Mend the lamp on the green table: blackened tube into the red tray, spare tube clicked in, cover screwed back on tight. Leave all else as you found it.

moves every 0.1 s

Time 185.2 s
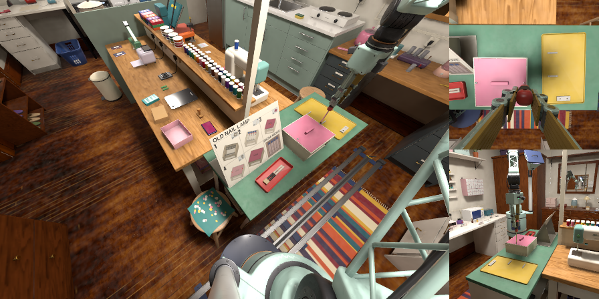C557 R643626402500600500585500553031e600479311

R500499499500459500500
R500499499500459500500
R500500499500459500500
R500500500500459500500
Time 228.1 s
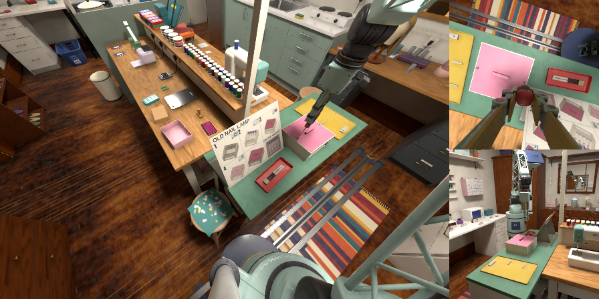C557 R603627374500600500424499435031e579461292

R500502500500543500500
R500502500500542500500
R500502500501542500500
R500502500500533500500
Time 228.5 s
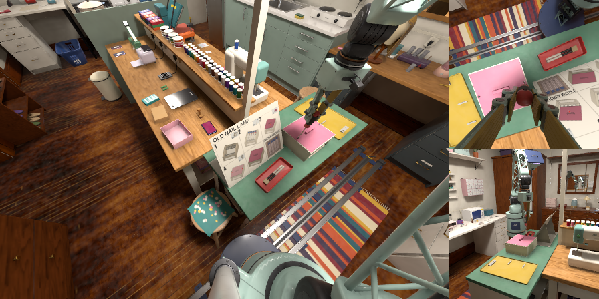C557 R604627373500600500400500492031e579461292

R500502500500517500500
R500502500500505500500
hold
hold
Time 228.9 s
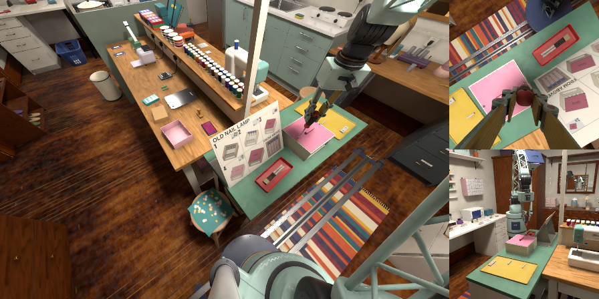C557 R604627373500600500400500507031e578461292

R500499501500493500500
R500496501500485500500
R500495500500473500500
R500497500500464501500
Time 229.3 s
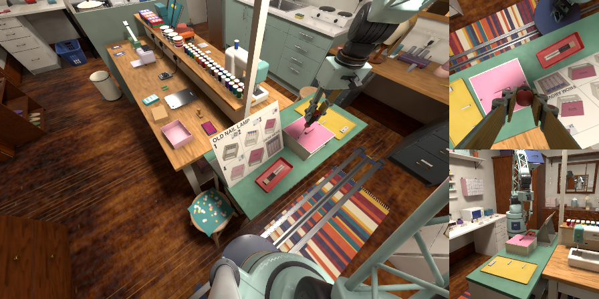C557 R603626374500600500401500486031e578460292

R500500500500460501500
R500500500500460500500
R499499500500459500500
R499500500500459500500
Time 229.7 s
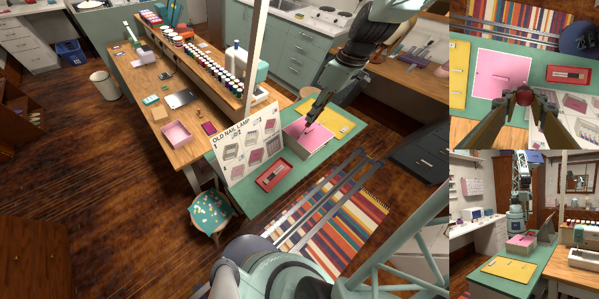C557 R603626374500600500426500432031e578460292

R500500500500459500500
R500500500500459500500
R500499500500459500500
R500500500500459500500
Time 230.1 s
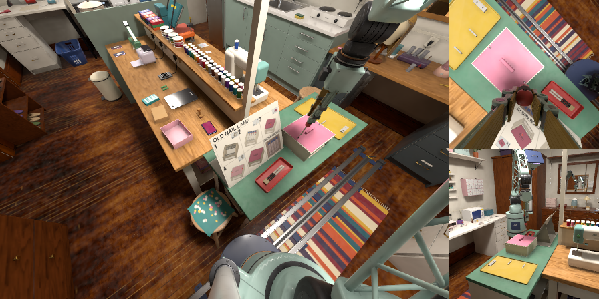C557 R603626374500600500478500402031e578460291

R500500500500459500500
R500500500500459500500
R500500500500459500500
R499500499500459500500
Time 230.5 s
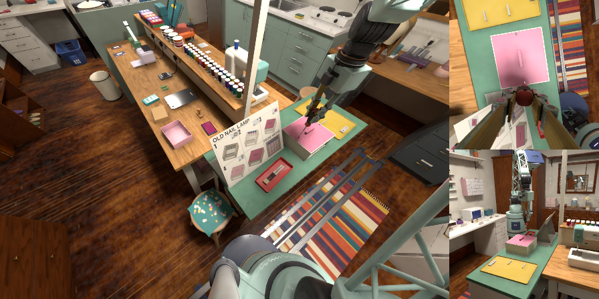C557 R603626374500600500537500407031e578460291

R499500499500459500500
R500500500500459500500
R500499500500459500500
R500500500500459500500
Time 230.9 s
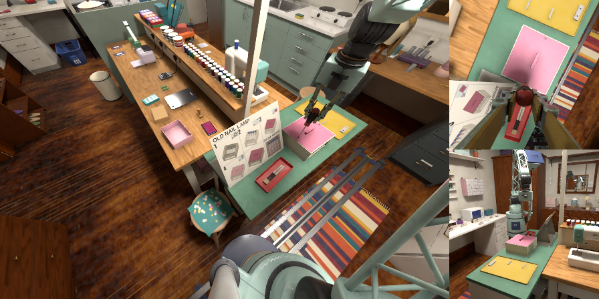C557 R603626373500600500583500445031e578460291

R500500499500459500500
R501500500500459500500
R501499500500459500500
R500499500500458500500
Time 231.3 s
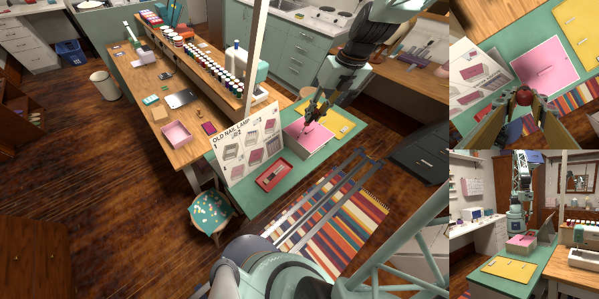C557 R603626373500600500600500502031e578460291

R500500499500458500500
R500500500500459500500
R500500500500459500500
R500500500500459500500
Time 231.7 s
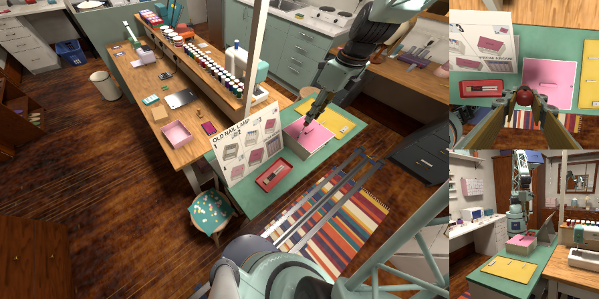C557 R603626373500600500581500559031e578460291

R500500500500459500500
R501500500500459500500
R501500500500459500500
R500499500500459500500
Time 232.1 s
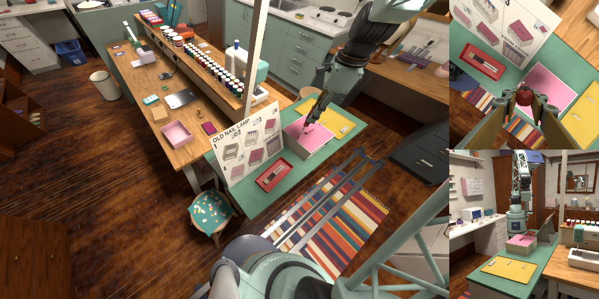C557 R603626373500600499533501594031e578460292

R500500500501460500500
R500502500501472500500
R500506500500490500500
R500505500500512500500
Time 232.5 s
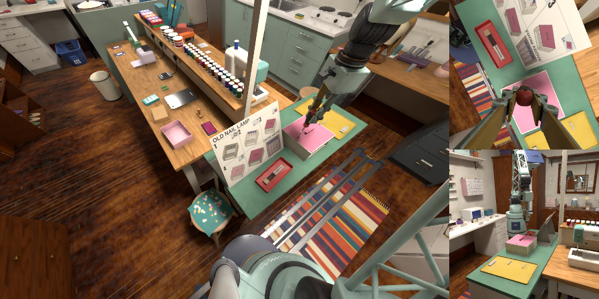C557 R603626373500600500494500600031e578460292

R500505500500531500500
R500505499500541500500
R500505500500543500500
R499505500500543500500
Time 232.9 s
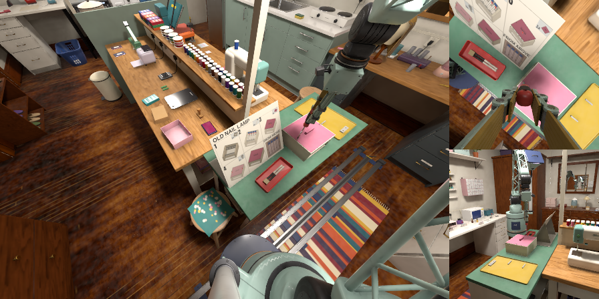C557 R604626373500600500543500590031e578460291

R499505500500543500500
R499505500500544500500
R500505500500544501500
R500505500500544501500
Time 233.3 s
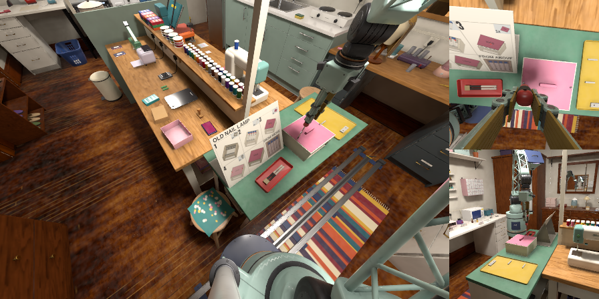C557 R603626373501600501588499548031e578460291

R500505500500543501500
R499505500499543501500
R499505501500543501500
R500505500500544501500
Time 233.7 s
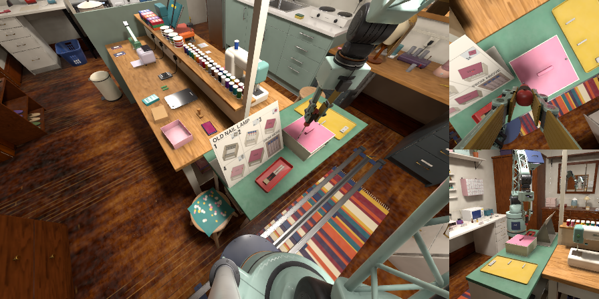C557 R603626373501600500599499488031e578460292

R500505500501544501500
R500505500501543502500
R500505500501543501500
R499505501500544501500
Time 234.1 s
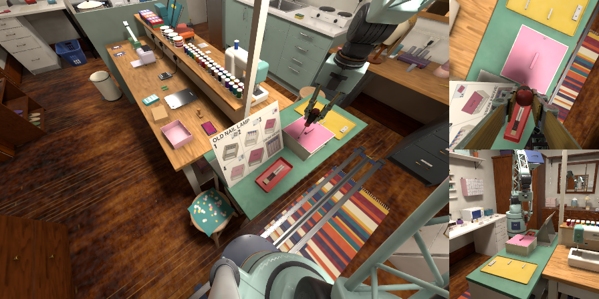C557 R603626373501600500574499433031e578461292

R499505501501544501500
R500505501501544501500
R500505500502543501500
R500505501502543501500
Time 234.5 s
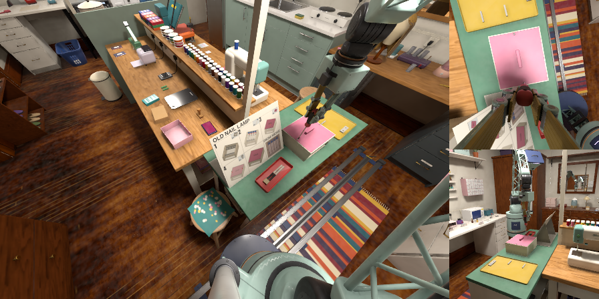C557 R603627374501600499520499402031e578461293

R500505500502544501500
R501505501501544501500
R501505501501543501500
R500505500501543500500
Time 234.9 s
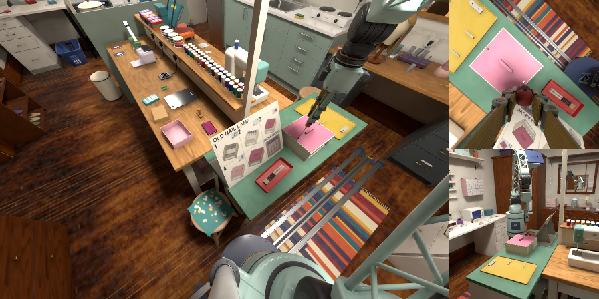C557 R603627374500600499459499409031e578461293

R500505500502544499500
R500505500501544499500
R501505501501543500500
R501505500501543500500
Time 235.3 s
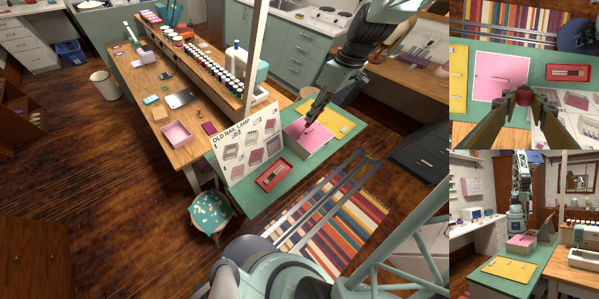C557 R603627374500600499414499449031e578461292

R500505499501543500500
R500505500501544500500
R500505500500533500500
R500505500500516500500
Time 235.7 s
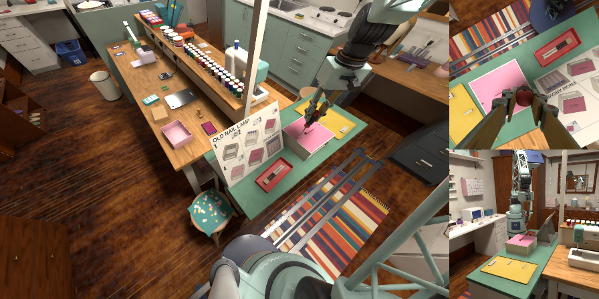C557 R604627374500600499400500504031e579461292

hold
hold
R500501500501494500500
R500498500500486500500
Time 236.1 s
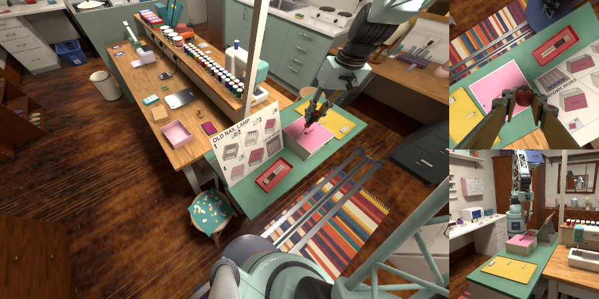C557 R604627373500600500400500504031e578461292

R500495499500474500500
R500493499500464500500
R500493500500460500500
R500496500500459500500
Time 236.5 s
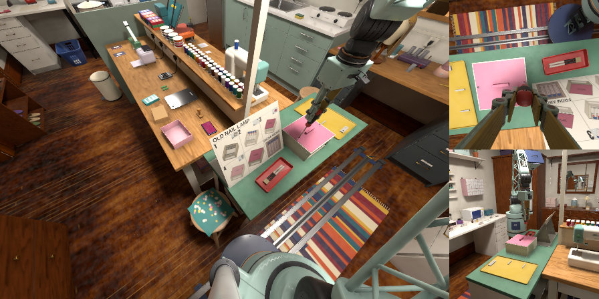C557 R604624373500600500409500458031e578460290

R500498500500459500500
R500498500500459500500
R500498500500459500500
R500498500500459500500
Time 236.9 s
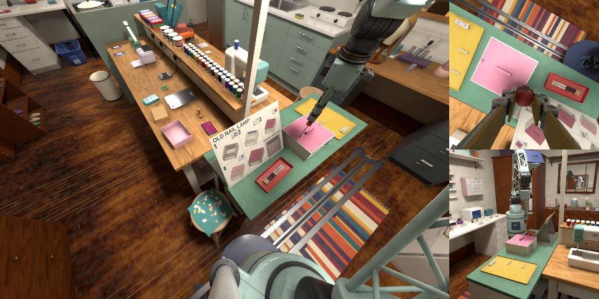C557 R604623373500600500450500414031e578459290

R501499501500459500500
R501498501499459500500
R500499501499459500500
R500498500500459500500
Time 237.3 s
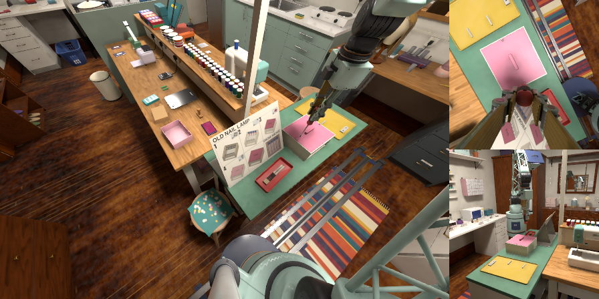C557 R604623374500600500507500400031e578459290

R500498500500459500500
R500498500500459500500
R499499501500459500500
R499499501500459500500
